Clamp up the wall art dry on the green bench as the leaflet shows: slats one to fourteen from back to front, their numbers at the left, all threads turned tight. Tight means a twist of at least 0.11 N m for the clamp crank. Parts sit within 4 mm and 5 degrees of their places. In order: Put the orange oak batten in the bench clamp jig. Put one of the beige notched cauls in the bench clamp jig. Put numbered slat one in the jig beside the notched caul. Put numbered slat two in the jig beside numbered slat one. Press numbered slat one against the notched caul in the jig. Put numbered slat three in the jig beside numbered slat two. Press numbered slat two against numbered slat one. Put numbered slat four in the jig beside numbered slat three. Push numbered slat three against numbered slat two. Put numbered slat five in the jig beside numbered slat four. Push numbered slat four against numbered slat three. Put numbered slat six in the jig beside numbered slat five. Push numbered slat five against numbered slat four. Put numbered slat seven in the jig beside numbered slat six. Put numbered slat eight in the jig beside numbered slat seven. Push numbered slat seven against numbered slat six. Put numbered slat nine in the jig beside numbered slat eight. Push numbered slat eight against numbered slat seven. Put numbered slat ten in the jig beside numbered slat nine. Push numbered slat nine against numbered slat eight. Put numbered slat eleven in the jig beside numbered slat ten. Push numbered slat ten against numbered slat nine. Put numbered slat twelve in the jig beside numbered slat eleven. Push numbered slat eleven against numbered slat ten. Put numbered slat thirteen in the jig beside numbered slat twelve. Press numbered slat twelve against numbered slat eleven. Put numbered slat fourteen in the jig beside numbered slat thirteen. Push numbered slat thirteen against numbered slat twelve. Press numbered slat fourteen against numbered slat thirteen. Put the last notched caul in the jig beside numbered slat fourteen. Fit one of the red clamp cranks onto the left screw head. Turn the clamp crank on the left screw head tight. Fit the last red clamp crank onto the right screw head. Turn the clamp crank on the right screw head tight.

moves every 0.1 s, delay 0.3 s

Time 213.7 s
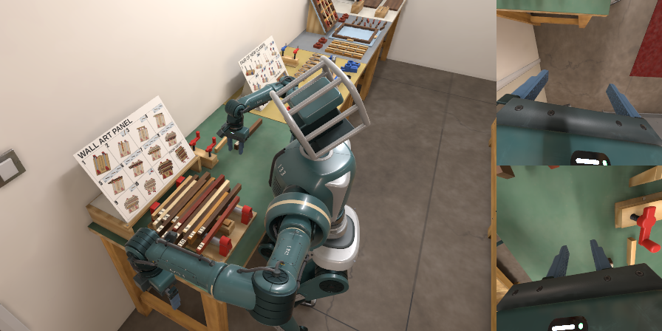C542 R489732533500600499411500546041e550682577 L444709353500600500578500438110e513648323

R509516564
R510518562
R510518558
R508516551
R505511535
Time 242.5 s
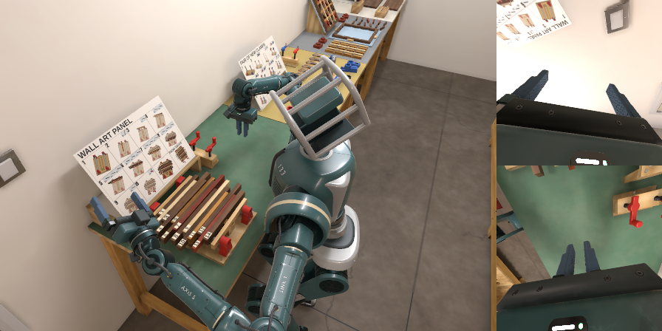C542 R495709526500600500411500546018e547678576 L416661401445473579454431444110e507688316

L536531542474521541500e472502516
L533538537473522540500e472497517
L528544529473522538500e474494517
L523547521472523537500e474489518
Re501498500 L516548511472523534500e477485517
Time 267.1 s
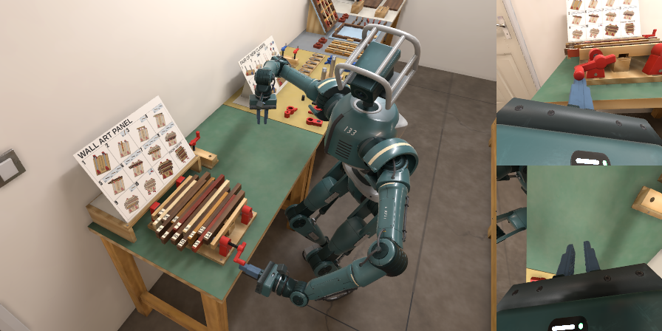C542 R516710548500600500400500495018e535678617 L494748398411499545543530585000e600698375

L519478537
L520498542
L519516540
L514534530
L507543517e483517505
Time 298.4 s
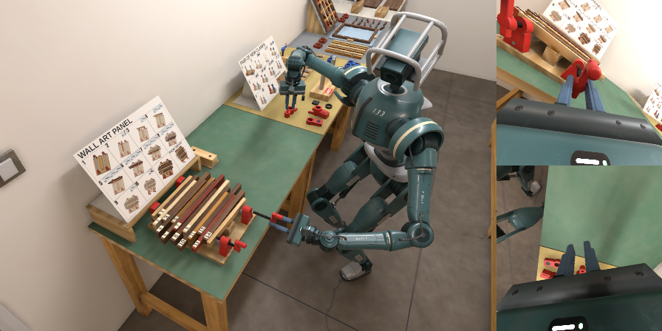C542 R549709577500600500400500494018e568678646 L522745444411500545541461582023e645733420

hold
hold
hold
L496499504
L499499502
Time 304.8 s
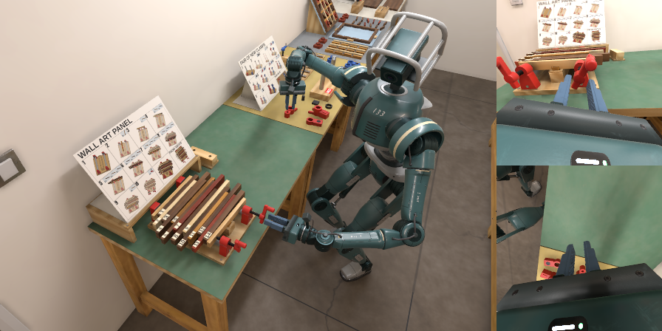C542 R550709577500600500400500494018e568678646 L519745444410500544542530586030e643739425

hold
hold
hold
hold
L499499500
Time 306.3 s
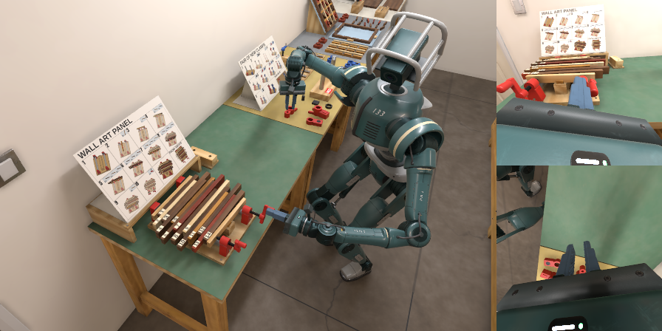C542 R549709577500600500400500494018e568678646 L520733446410500544542530586000e645732419

L504545509
L496546494
L488539477
L482526465
L479507458
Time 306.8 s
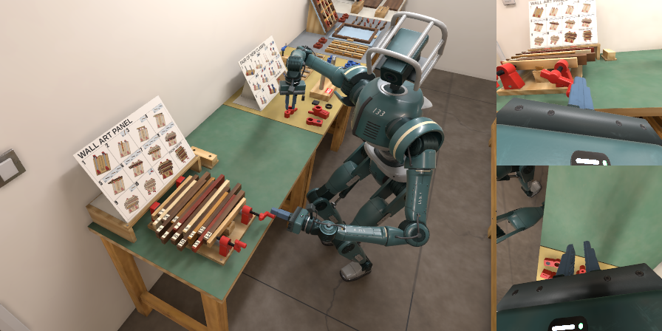C542 R550709577500600500400500494018e568678646 L524751454410500544542530586000e648743429

L479489459
L484471467
L490459479
L498453496
L506455513
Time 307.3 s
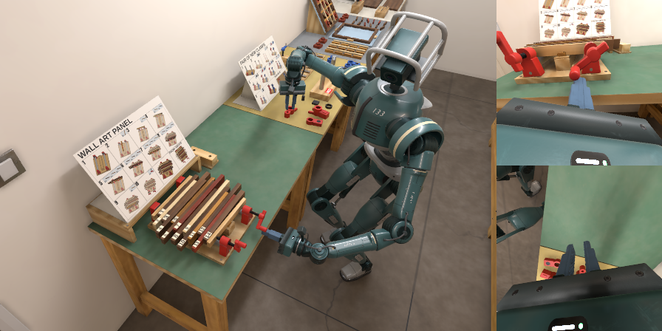C542 R549710577500600500400500494018e568678646 L514753435410500544543530586000e635740429

L513466529
L518480539
L520499543
L519517539
L514534530
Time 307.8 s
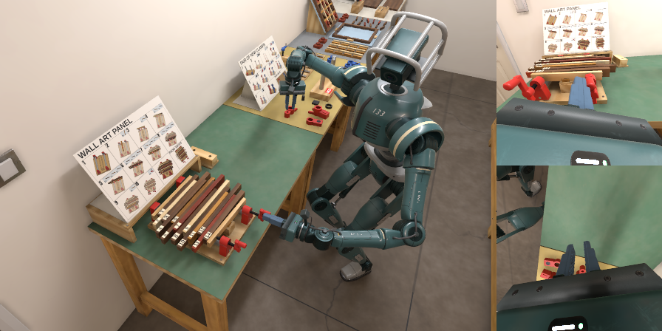C542 R549709577500600500400500494018e568678646 L518733443410501544542530586000e642732419

L507543516
L498547498
L490543482
L483530468
L479515460
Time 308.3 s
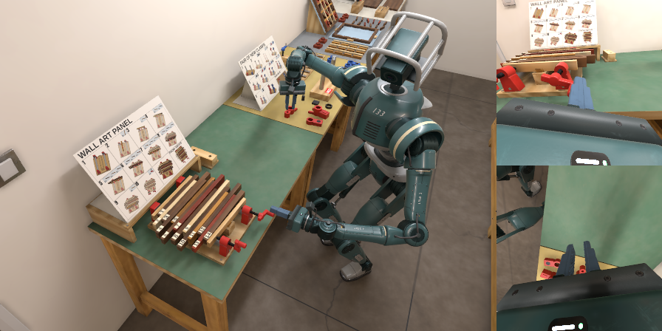C542 R550709577500600500400500494018e568678646 L523750455410500544542530586000e647744430

L479493459
L482477463
L488462475e490478478
L495455490e501479476
L503453508e512482478
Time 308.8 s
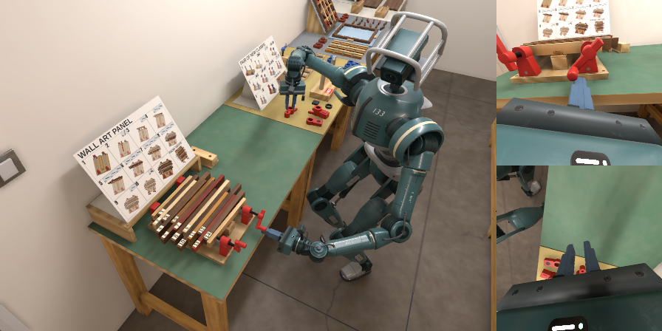C542 R549709577500600500400500494018e568678646 L514753436410500544542530586000e634742431

L511460523
L518476536
L520493542
L519513541
L515527533
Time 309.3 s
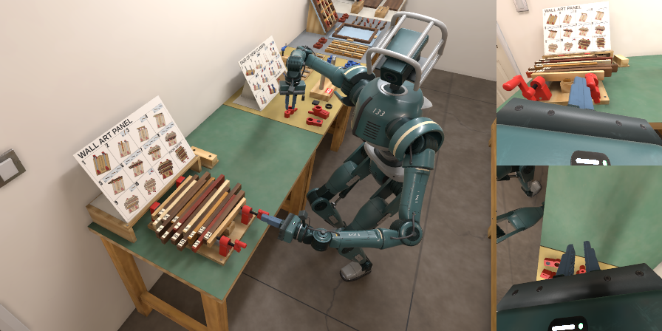C542 R549709577500600500400500494018e568678646 L516733442410501544542530586000e641733420

L509534520
L503532508
L500520501
hold
hold
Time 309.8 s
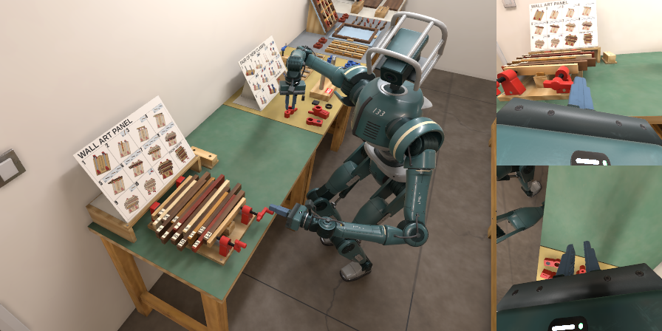C542 R549709577500600500400500494018e568678646 L523745456410500544542530586000e647742428

hold
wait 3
L499500500
hold
L500500500
hold
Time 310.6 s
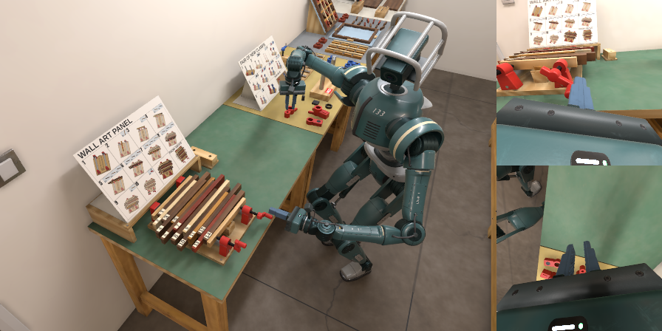C542 R549709577500600500400500494018e568678646 L523747456410500544542530586000e647743429

L500502499
L498512496
L495522492
L490527481
L485523470
L481510462
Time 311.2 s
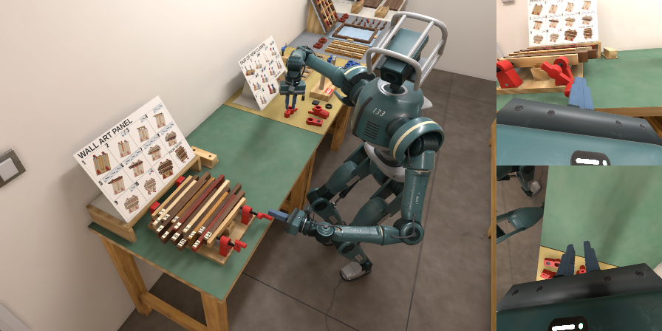C542 R550709577500600500400500494018e568678646 L522752455410500544542530586000e646745432

L480495460
L482478466
L487465475
L495457490
L502455503
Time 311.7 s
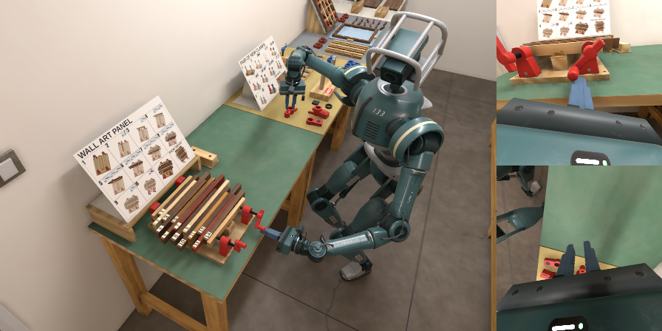C542 R549710577500600500400500494018e568678646 L513754437410500544542530586000e633742432

L509462519
L514471531
L518488538
L519502540
L517520536
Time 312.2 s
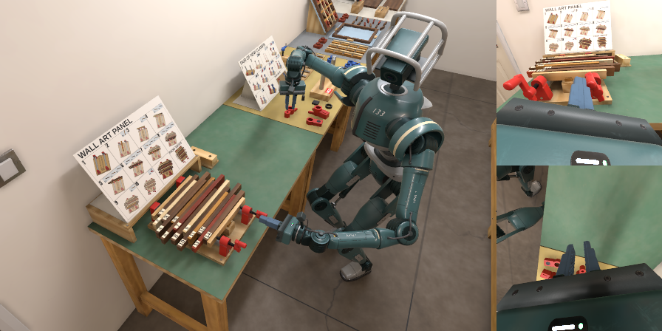C542 R549709577500600500400500494018e568678646 L514734441410501544542530586000e638735422

L513532528
L506541514e506525525
L499544499
L491539484
L485531472
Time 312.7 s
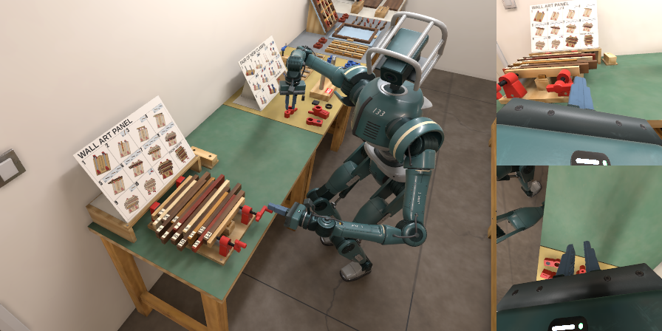C542 R550709577500600500400500494018e568678646 L522745457410500544542530586000e646742428

L481515464
L480501461
L482483463
L486471471
L492462483
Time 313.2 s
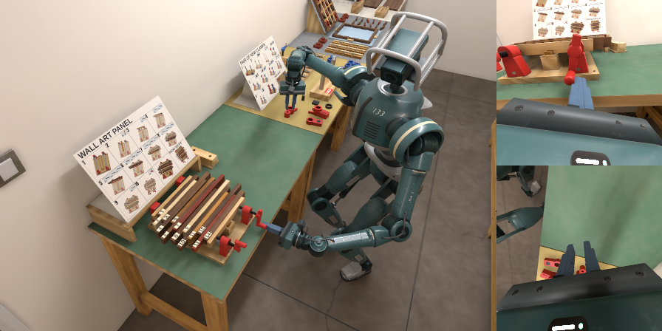C542 R549709577500600500400500494018e568678646 L514757442410500544542530586000e635745435

L498461496
L502467506
L505474511
L506483514
L506488513
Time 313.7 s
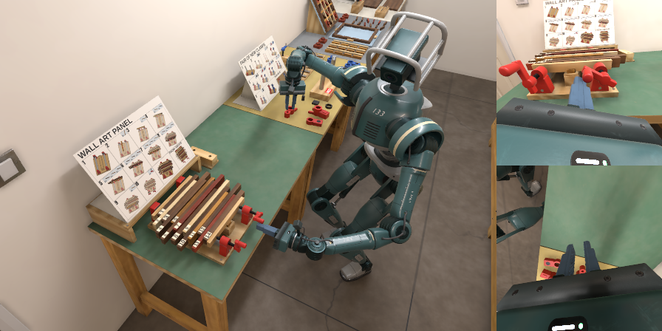C542 R549709577500600500400500494018e568678646 L511740435410500544542530586000e633737426

L505493511
L504495509
hold
hold
hold
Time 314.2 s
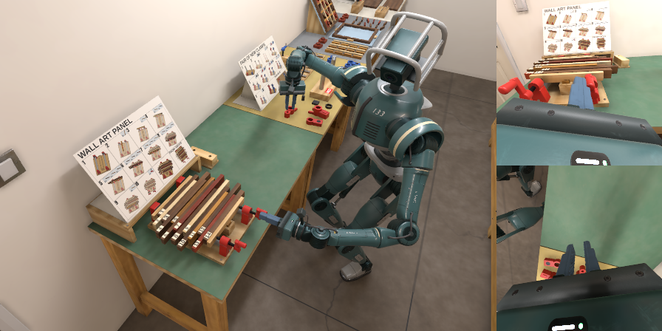C542 R549709577500600500400500494018e568678646 L513734440410501543542530586000e637735423

L499501499
L498504495
L500505490
L505504488
L514503487
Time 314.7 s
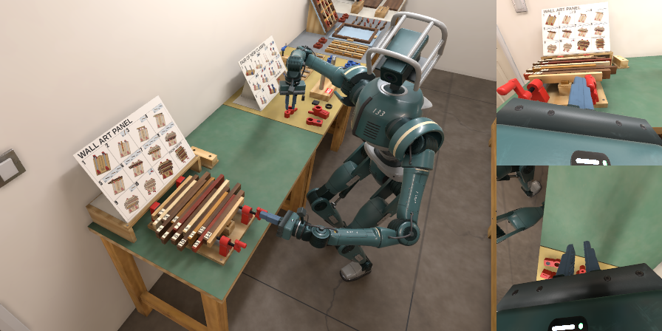C542 R550709577500600500400500494018e568678646 L513735440410500544542530586000e637736424

L520501488
L522501489
L520500490500500500540
L514498493500500500540
L509494496500500500540
